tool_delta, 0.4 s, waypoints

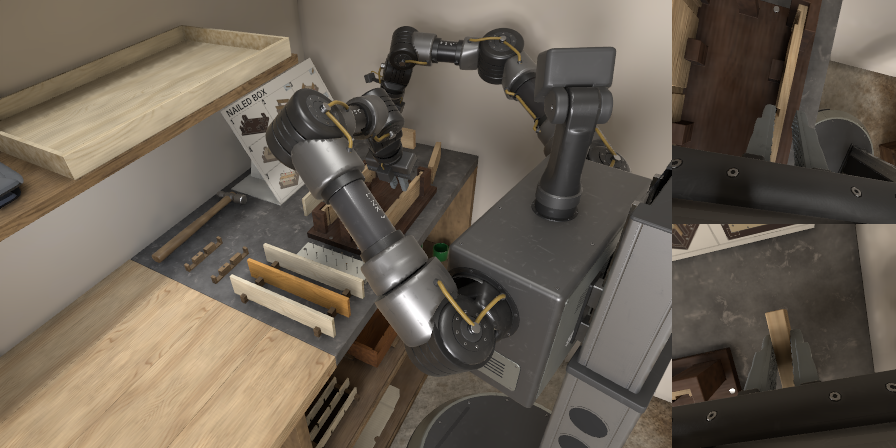R 79 681 1314, -23 95 23, 53 -8 85, 15. L 100 668 987, 23 91 35, 85 -1 -53, 20. Base. Camera 1589, -5 62 78, 100 9 0

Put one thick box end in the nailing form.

R441366441508499503485 L500500500 B500500500
